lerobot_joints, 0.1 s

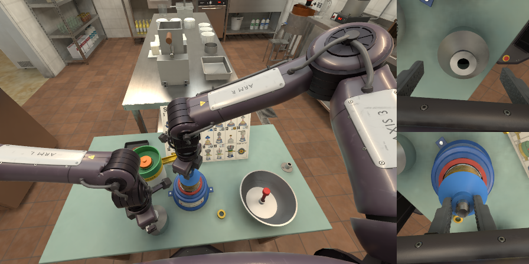R joints 109 9 -117 105 -63 13 125, 402 3 193, -1 -1 -100, 86 -51 0, 30. L joints 90 43 -115 132 -71 -17 112, 292 146 122, 0 0 -100, -91 -42 0, 110. Torso joints 749. Base. Camera 134 -6 718, 66 -6 -75, -9 -100 0
{"right_j1.pos": 109.3, "right_j2.pos": 8.8, "right_j3.pos": -116.6, "right_j4.pos": 105.1, "right_j5.pos": -63.0, "right_j6.pos": 12.7, "right_j7.pos": 125.5, "right_grip.pos": 27, "left_j1.pos": 89.8, "left_j2.pos": 42.8, "left_j3.pos": -115.5, "left_j4.pos": 132.4, "left_j5.pos": -70.6, "left_j6.pos": -17.5, "left_j7.pos": 111.6, "left_grip.pos": 100, "t1.pos": 749.4, "forward.pos": 0.0, "left.pos": 0.0, "turn_left.pos": 0.0}

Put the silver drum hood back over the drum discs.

{"right_j1.pos": 109.0, "right_j2.pos": 8.5, "right_j3.pos": -117.3, "right_j4.pos": 104.8, "right_j5.pos": -62.3, "right_j6.pos": 12.4, "right_j7.pos": 125.4, "right_grip.pos": 45, "left_j1.pos": 89.8, "left_j2.pos": 42.9, "left_j3.pos": -115.4, "left_j4.pos": 132.5, "left_j5.pos": -70.7, "left_j6.pos": -17.4, "left_j7.pos": 111.7, "left_grip.pos": 100, "t1.pos": 748.9, "forward.pos": -0.2, "left.pos": 0.2, "turn_left.pos": 0.0}
